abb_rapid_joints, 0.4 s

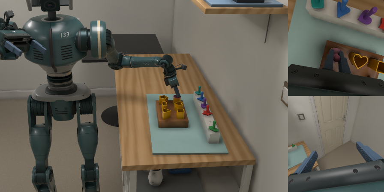R joints 68 25 -28 126 -119 83 12, 446 -28 1347, 61 73 -32, 79 -57 23, 110. L joints -49 10 78 112 -140 83 31, -33 635 914, 0 36 -93, 100 -1 -1, 14. Torso joints 485. Base. Camera 1718 243 1797, -89 10 -45, 10 99 2
T_ROB_R: MoveAbsJ [67.6,24.7,-27.5,125.7,-119.1,82.9,11.5], vmax, fine, tool0;
T_ROB_R: g_MoveTo 110.0;
T_ROB_L: MoveAbsJ [-49.0,9.8,78.3,111.8,-140.1,83.5,30.8], vmax, fine, tool0;
T_ROB_L: g_MoveTo 13.9;
Set_torso [485.1];
Set_base [0.0,0.0,0.0];

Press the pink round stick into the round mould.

T_ROB_R: MoveAbsJ [67.8,24.7,-27.5,125.6,-119.0,83.0,11.5], vmax, fine, tool0;
T_ROB_L: MoveAbsJ [-49.3,10.0,78.4,112.1,-139.6,84.2,31.1], vmax, fine, tool0;
T_ROB_L: g_MoveTo 28.7;
Set_base [0.0,-0.1,0.0];
